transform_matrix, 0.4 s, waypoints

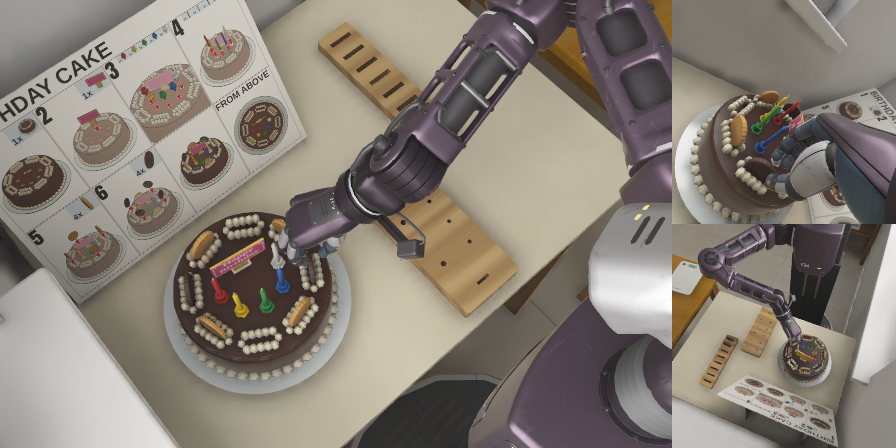R 391 6 153, 4 5 -100, 57 82 7, 13, tips 13 26 105, 20 52 105, 6 53 106, -8 34 55, -18 33 50. Base. Camera 140 213 991, 28 -28 -92, -72 -70 -1
matrix: -0.824 0.565 0.042 0.391 0.567 0.822 0.055 0.006 -0.004 0.069 -0.998 0.153; gripper: 0.013; thumb: 0.013 0.026 0.105; index: 0.020 0.052 0.105; middle: 0.006 0.053 0.106; ring: -0.008 0.034 0.055; little: -0.018 0.033 0.050
base: 0.000 0.000 0.000

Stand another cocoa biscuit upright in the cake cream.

matrix: -0.503 0.864 0.007 0.425 0.862 0.501 0.082 -0.126 0.067 0.048 -0.997 0.155; gripper: 0.014; index: 0.020 0.053 0.105; little: -0.018 0.033 0.049
